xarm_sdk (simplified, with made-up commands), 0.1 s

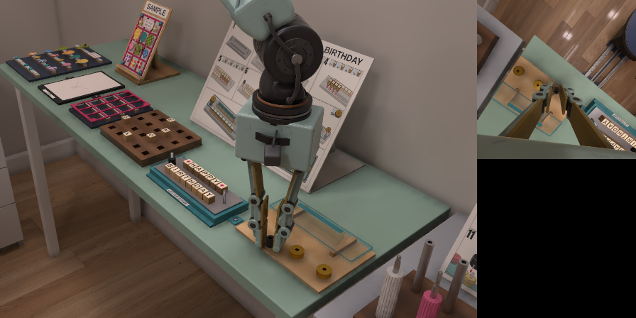R 788 -456 38, 0 0 -100, -50 87 0, 19. Camera 269 -940 615, 57 64 -52, 76 -65 4
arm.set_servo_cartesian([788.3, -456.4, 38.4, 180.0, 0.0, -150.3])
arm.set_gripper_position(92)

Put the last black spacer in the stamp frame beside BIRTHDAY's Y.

arm.set_servo_cartesian([788.2, -456.3, 38.4, 180.0, 0.0, -150.3])
arm.set_gripper_position(60)
